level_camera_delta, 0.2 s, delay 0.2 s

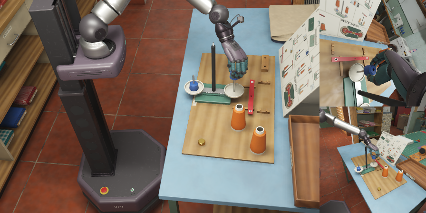R 188 1039 1133, -13 99 -11, 62 -1 -79, 30, tips 15 24 124, 21 69 125, 4 68 125, -13 63 122, -28 65 109. Base. Camera 1186, -8 73 68, 99 11 0

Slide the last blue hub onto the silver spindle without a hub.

R501509501501501498485t501512497i499492498m500496499r500501500l500501500
